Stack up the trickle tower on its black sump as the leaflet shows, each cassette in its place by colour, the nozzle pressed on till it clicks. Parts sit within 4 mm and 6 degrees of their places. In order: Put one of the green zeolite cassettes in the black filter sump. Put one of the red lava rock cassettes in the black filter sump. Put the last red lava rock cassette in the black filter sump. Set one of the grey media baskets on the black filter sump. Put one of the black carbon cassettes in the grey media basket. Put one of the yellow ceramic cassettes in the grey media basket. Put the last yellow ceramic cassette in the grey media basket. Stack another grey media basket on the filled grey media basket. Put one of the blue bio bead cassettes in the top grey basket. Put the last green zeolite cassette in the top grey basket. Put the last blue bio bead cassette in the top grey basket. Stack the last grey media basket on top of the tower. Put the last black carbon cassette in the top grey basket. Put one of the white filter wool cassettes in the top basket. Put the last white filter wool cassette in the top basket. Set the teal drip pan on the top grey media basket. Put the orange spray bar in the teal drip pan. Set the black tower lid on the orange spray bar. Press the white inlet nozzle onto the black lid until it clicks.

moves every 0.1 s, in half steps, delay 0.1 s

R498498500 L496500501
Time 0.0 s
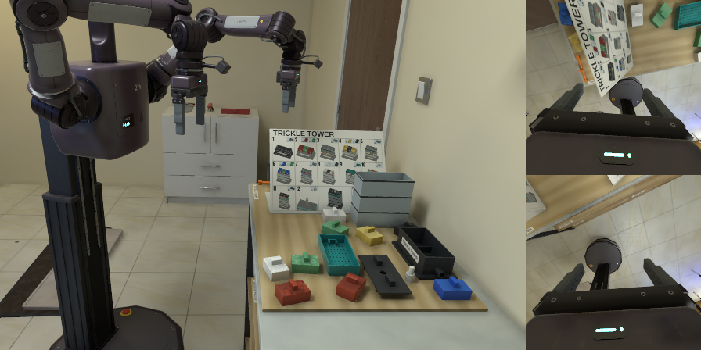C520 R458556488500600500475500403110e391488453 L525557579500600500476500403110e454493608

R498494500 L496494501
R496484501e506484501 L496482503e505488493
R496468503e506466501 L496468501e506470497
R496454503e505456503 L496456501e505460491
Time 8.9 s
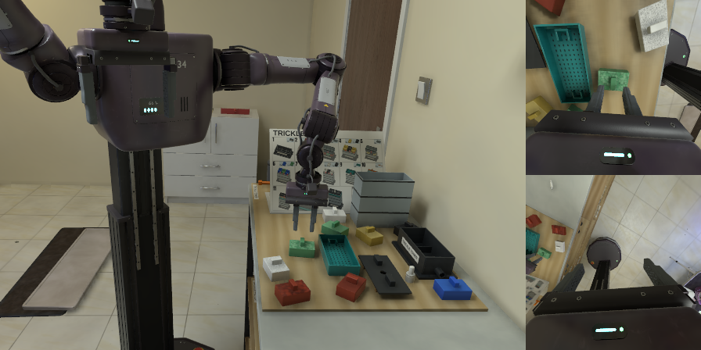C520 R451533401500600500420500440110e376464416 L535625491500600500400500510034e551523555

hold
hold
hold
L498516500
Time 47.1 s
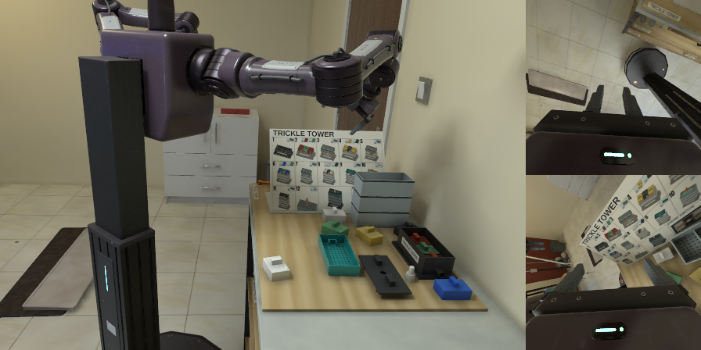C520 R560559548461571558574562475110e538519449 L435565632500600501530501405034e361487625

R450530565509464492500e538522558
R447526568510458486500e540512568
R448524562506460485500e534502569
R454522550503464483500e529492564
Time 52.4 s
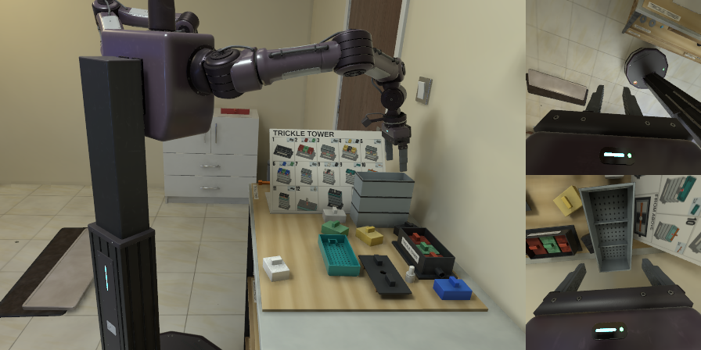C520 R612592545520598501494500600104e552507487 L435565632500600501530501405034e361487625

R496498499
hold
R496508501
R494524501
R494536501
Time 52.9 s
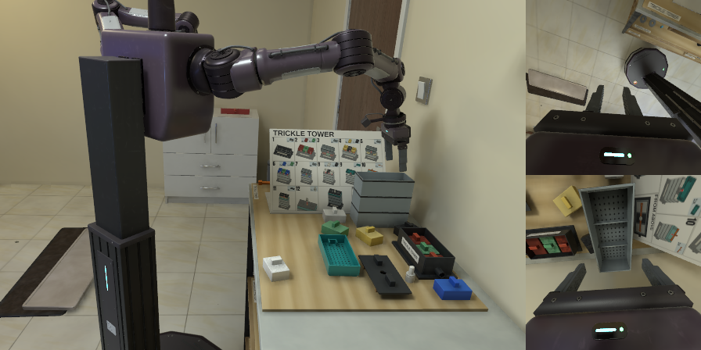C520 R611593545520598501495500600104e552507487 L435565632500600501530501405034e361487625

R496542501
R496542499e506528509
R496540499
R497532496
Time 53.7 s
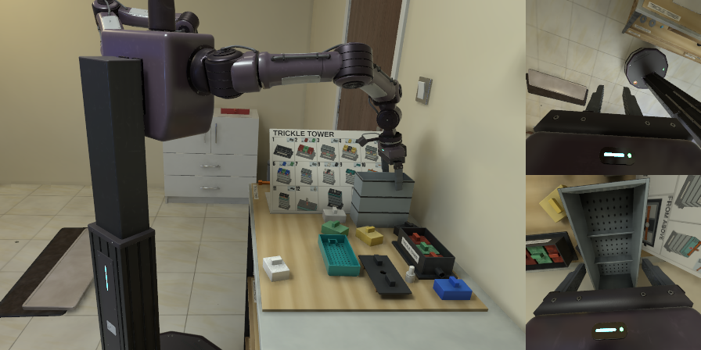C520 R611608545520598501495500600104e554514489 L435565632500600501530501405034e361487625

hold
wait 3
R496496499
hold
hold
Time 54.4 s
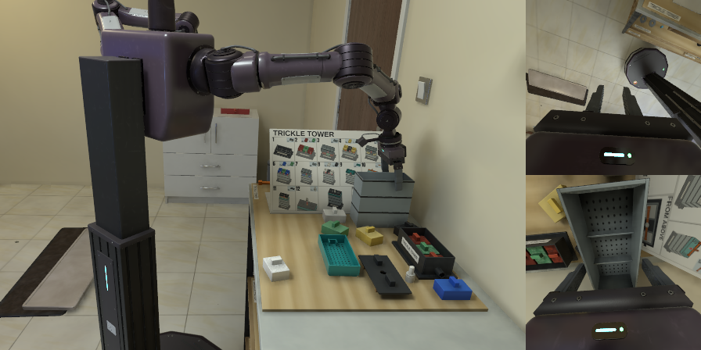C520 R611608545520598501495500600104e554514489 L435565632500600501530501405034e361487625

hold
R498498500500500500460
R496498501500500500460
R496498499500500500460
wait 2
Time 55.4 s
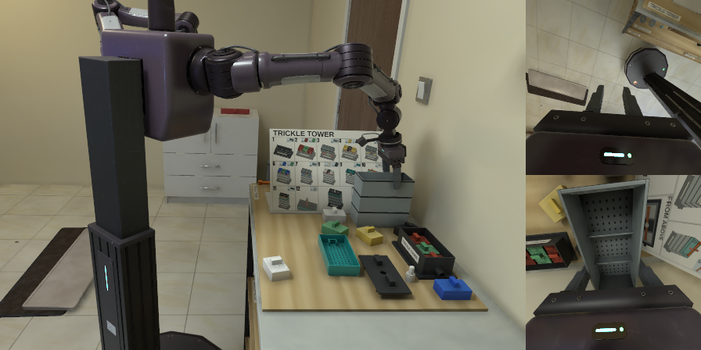C520 R611608545520598501495500600080e554514489 L435565632500600501530501405034e361487625

R495464497500500500490
R496452487500506500500
R495456468500514500500
R494468450500526500500
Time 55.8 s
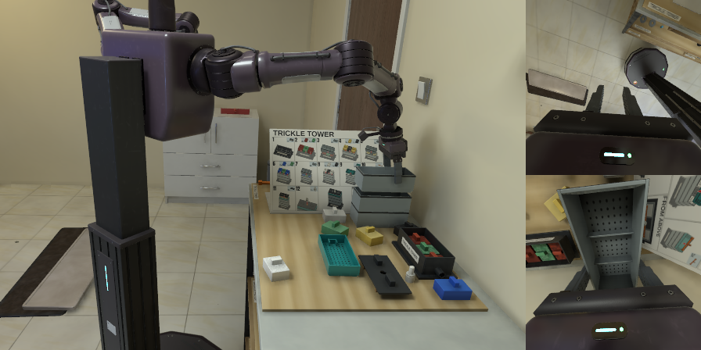C520 R611602544520598501496500600080e553512487 L435565632500600501530501405034e361487625

R495480434500542500500
R493492424500552500500
R494500416500556500500
R491506412498558500500
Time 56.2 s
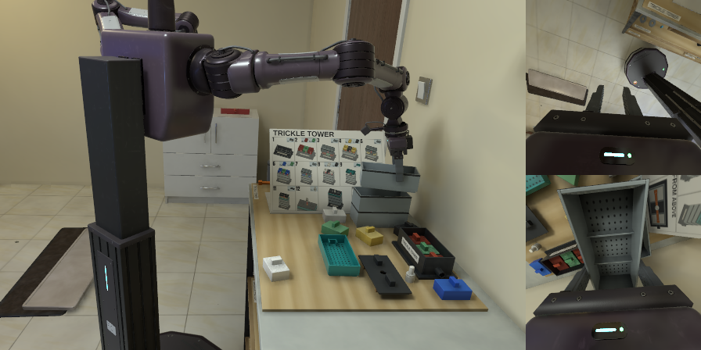C520 R610597530519598495526499597080e551512477 L435565632500600501530501405034e361487625

R491508412498560500500
R489512415500562500500
R489514415500560500500
R489516415500560500500
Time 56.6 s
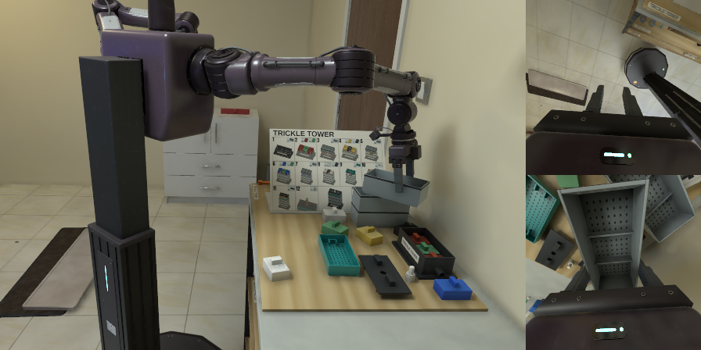C520 R609600511515598487567500574080e549516468 L435565632500600501530501405034e361487625

R490516417500560500500
R490522418500558500500
R489526425500556500500
R489530437498550500500
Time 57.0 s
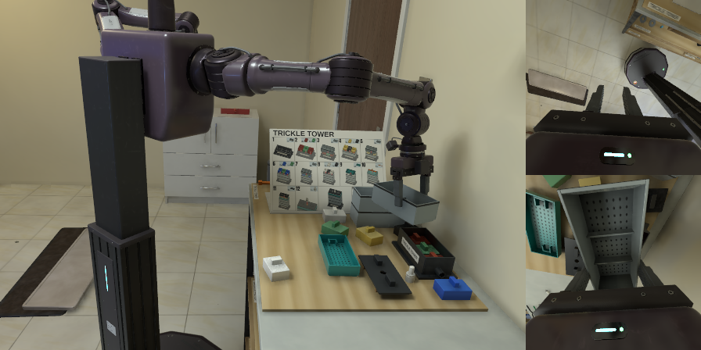C520 R607605492507598482593500536080e546520461 L435565632500600501530501405034e361487625

R492532453498540500500
R495532470500524500500
R495526483500510500500
R497516492
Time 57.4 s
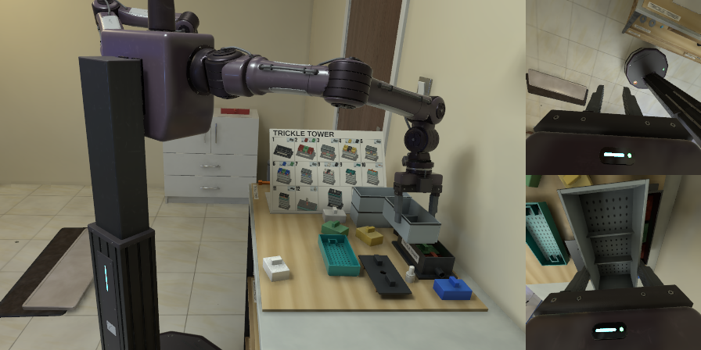C520 R606612481501598480600500506080e545521460 L435565632500600501530501405034e361487625

R498506498
hold
hold
hold
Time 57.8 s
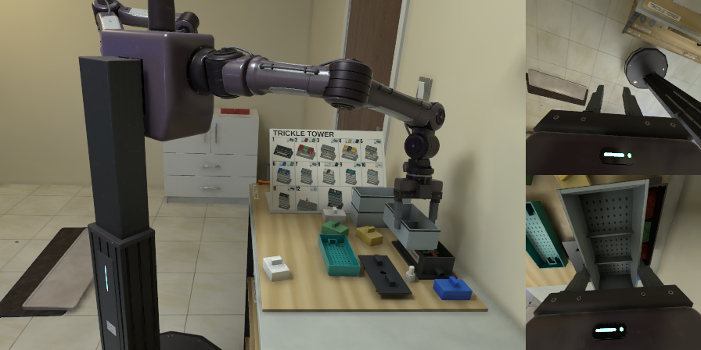C520 R606615480501598480600500505080e546522460 L435565632500600501530501405034e361487625

R514500500502500502500
R535502502505500505500e526490556
R545502504505500507500
R547500504503500508500
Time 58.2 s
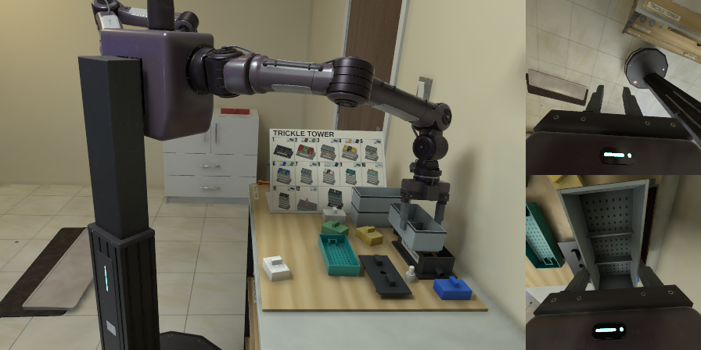C520 R612616480498598482600503505080e548521465 L435565632500600501530501405034e361487625

R539500501503500506500
R527500504503500504500
R510508500
R500514500
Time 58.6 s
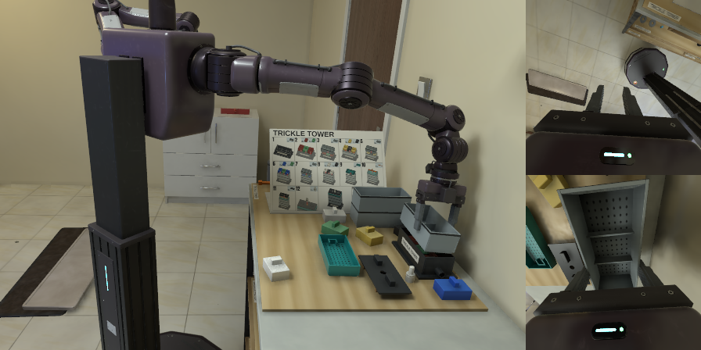C520 R620617481493599484600508505080e553525484 L435565632500600501530501405034e361487625

R499510494
R501502492500500498500
R495504497497500492500
R492506501495500485500
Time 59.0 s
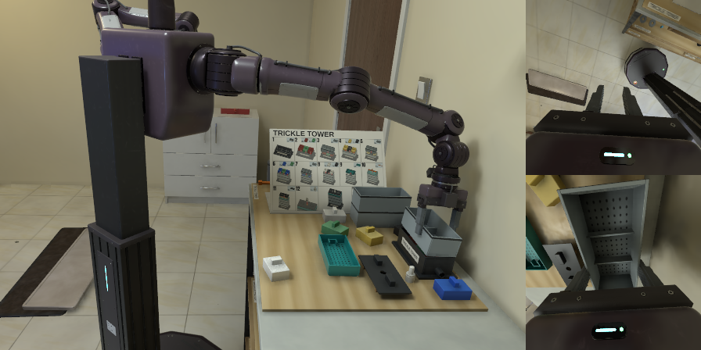C520 R621620480494598484600507505080e554528488 L435565632500600501530501405034e361487625

R492502503498500486500
R494500503
hold
hold
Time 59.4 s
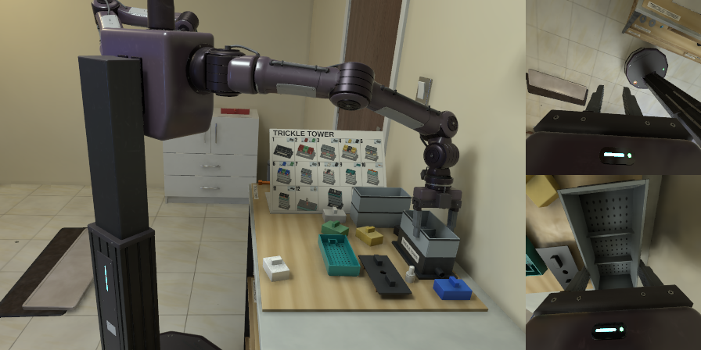C520 R620621481501598482600500505080e552524477 L435565632500600501530501405034e361487625

hold
R494498501
hold
hold
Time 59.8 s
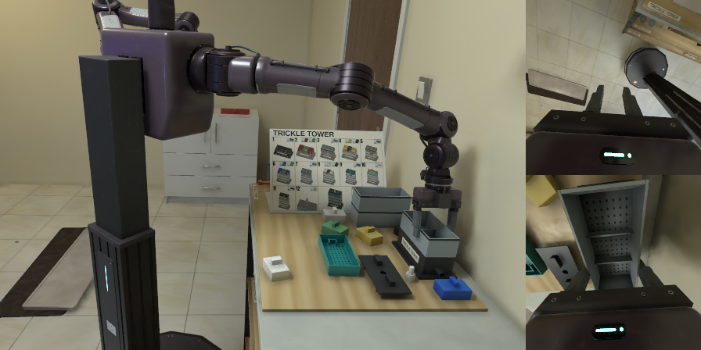C520 R620621481501598481600500505080e552524477 L435565632500600501530501405034e361487625

R496498501502500500513
hold
hold
R496498501
R496494499
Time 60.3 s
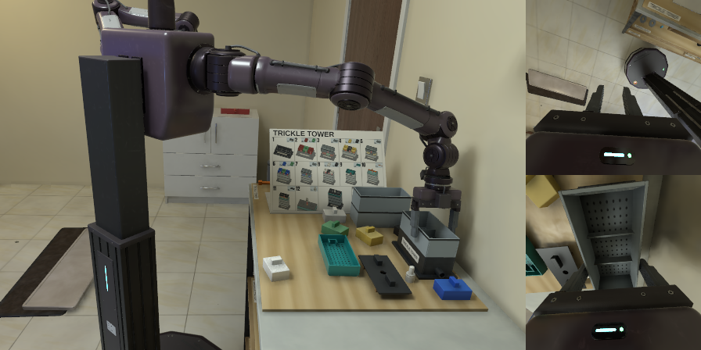C520 R620621481501598481600500505093e552524477 L435565632500600501530501405034e361487625

R496476499
R496456499
R495450505
R493454515500498500500
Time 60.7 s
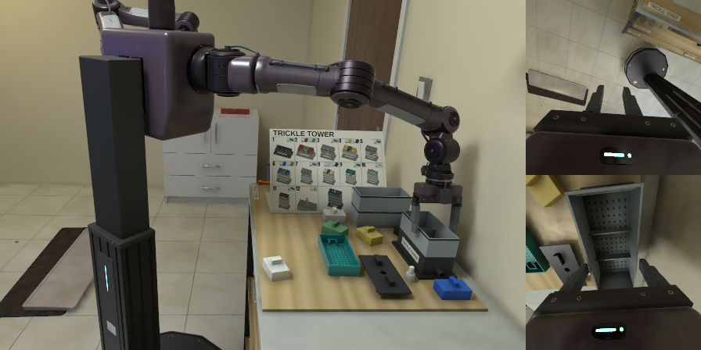C520 R620617481501598482600500505093e552522475 L435565632500600501530501405034e361487625

R489468544502492500500
R484482574508486501500
R482494596514476502500
R480502609519468503500
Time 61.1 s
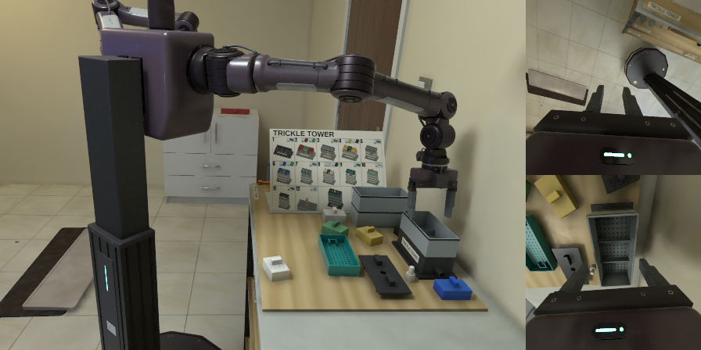C520 R618610491502599485599499511093e551520474 L435565632500600501530501405034e361487625

R480508611519466505500e508496537 Le504498499
R483512604517470505500
R498516582511482504500
R514524556
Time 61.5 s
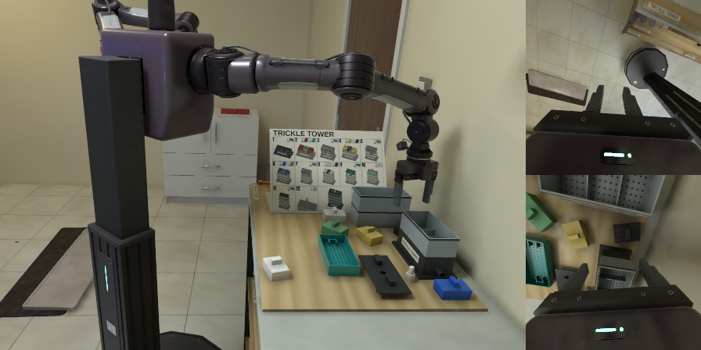C520 R615612515501600499594499535093e553519480 L435565632500600501530501405034e361487625

R527536538
R528546522
R518542509
R506528501
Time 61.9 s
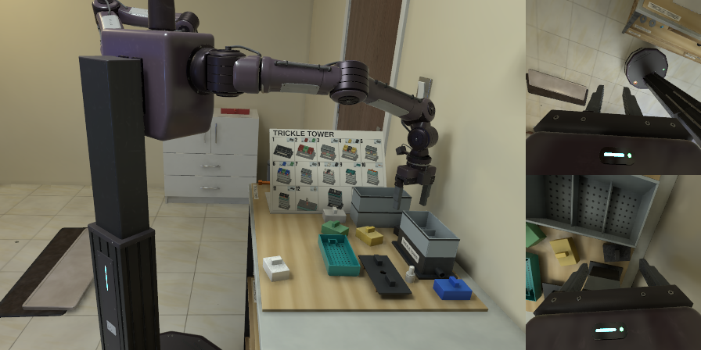C520 R620620524500600500593500537093e554526498 L435565632500600501530501405034e361487625

R498512498
hold
hold
hold
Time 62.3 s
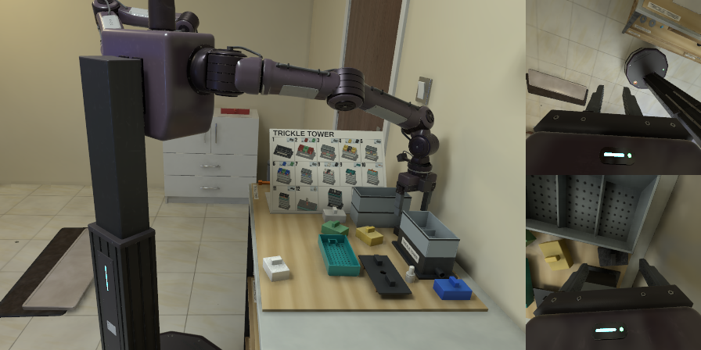C520 R622624525500600501593500537093e554529501 L435565632500600501530501405034e361487625

hold
hold
hold
hold
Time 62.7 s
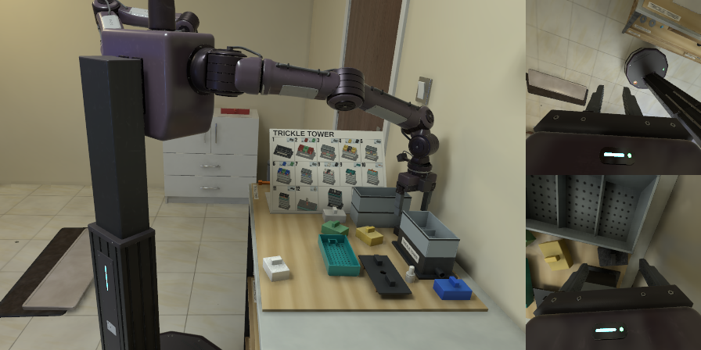C520 R622624525500600501593500537093e554529501 L435565632500600501530501405034e361487625

R494496499
hold
hold
R495514497500502498460
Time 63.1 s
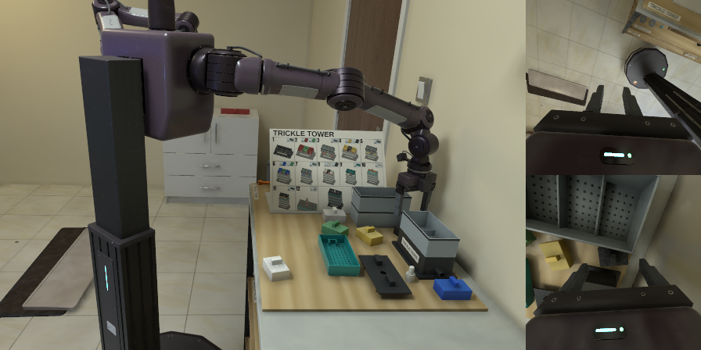C520 R621624525500600501593500537093e554529501 L435565632500600501530501405034e361487625

R497532494498504498460
R497540494498504500460e494532534
R496540499e491534528
R494528499e492532522
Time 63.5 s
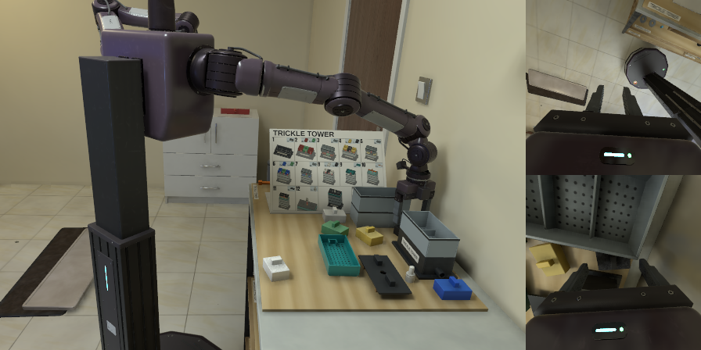C520 R622632524500600499594500535092e553533504 L435565632500600501530501405034e361487625

R494518499500500500460e491522518
R496506499500500500463e492510514
R496498499e495506509
Re495506509
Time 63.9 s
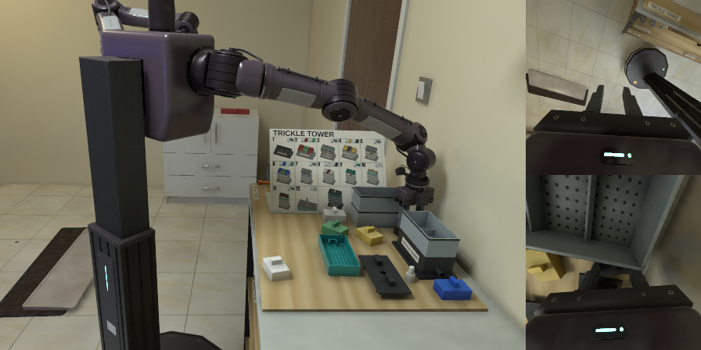C520 R622636524500600499594500535042e552537507 L435565632500600501530501405034e361487625

hold
hold
hold
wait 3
R493496497
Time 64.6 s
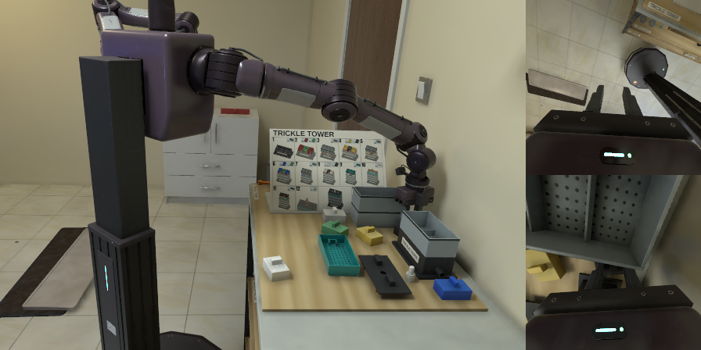C520 R622636524500600499594500535034e552537507 L435565632500600501530501405034e361487625

hold
hold
R494498499502500498466
hold
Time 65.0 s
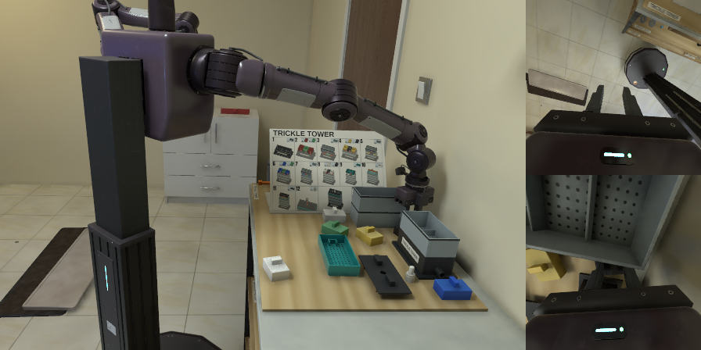C520 R622636524500600500594500535034e552537507 L435565632500600501530501405034e361487625

R495496497500500500500
hold
hold
hold
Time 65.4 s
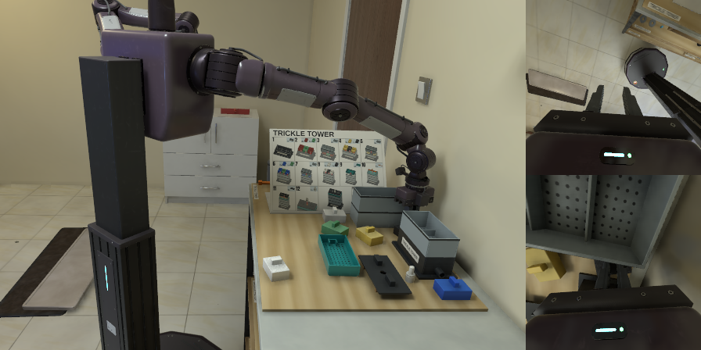C520 R622636524500600500594500535011e552537506 L435565632500600501530501405034e361487625

R494494499
R494472499
R494446499
R493418497
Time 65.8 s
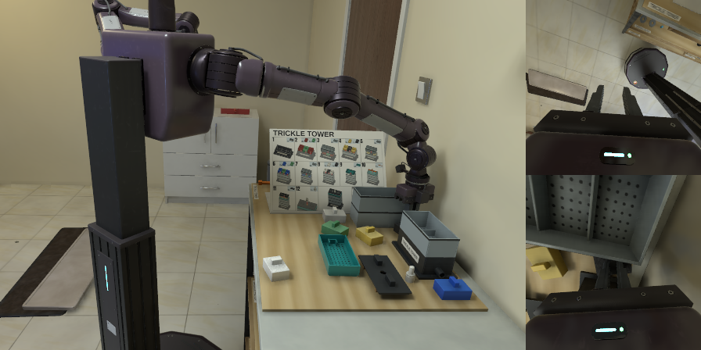C520 R622632525501600500594499535011e553535505 L435565632500600501530501405034e361487625

R493398495
R493386493
R492390487
R491406473500508500500
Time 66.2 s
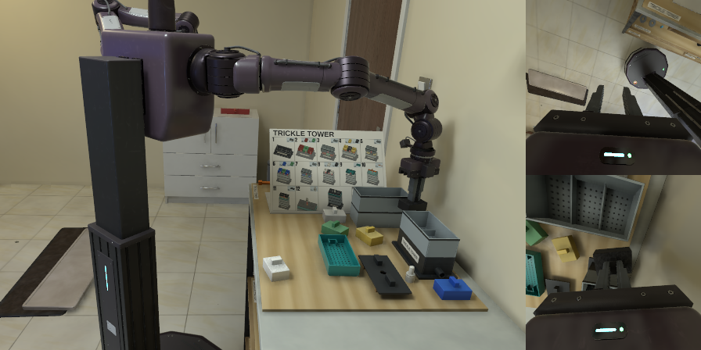C520 R621610523501600500594499535011e554522495 L435565632500600501530501405034e361487625

R493424457500514500500
R492450441500516502500
R491474426500518502500
R491496410500522500500
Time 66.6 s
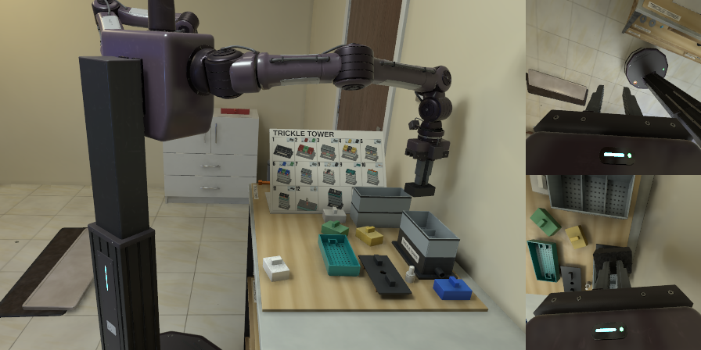C520 R620596513500600500597500525011e553514485 L435565632500600501530501405034e361487625

R489510400500524500500
R490520404500522500500
R490528420500518500500
R494530452500510498500
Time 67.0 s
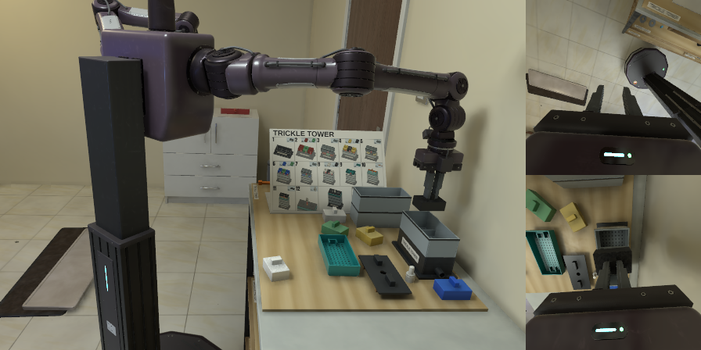C520 R619599492500600501600500508011e550517471 L435565632500600501530501405034e361487625

R495526483
R495514497
hold
R498498498
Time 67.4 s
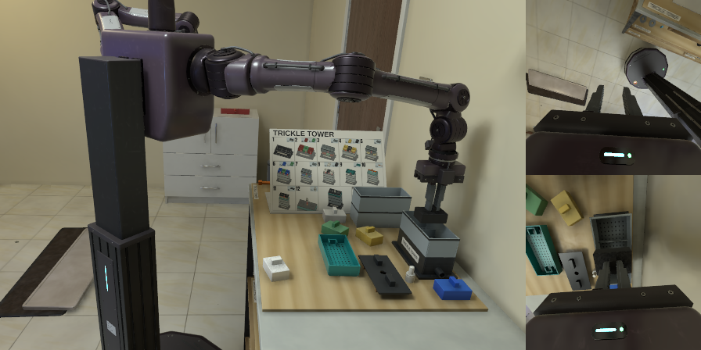C520 R619604488501600500600499506011e549519467 L435565632500600501530500405034e361487625

hold
hold
hold
hold
hold
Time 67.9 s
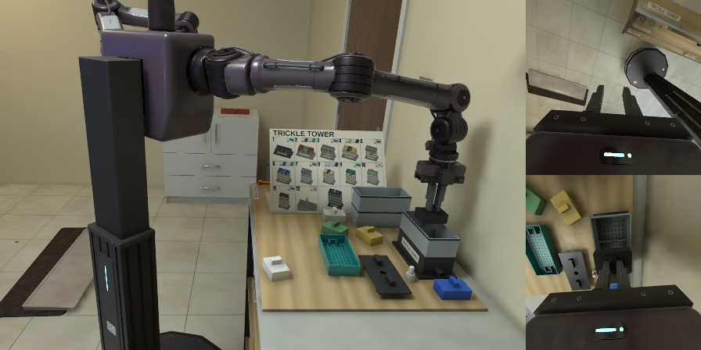C520 R619604487501600501600499506011e549519467 L435565632500600501530501405034e361487625

R496496503
hold
R498498500
hold
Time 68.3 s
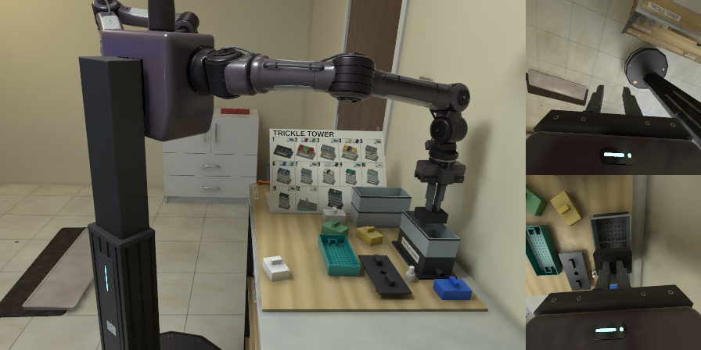C520 R619604488501600500600499506011e549519468 L435565632500600501530501405034e361487625

hold
hold
R496512499500502502500
R496528499498502502500
R496536501
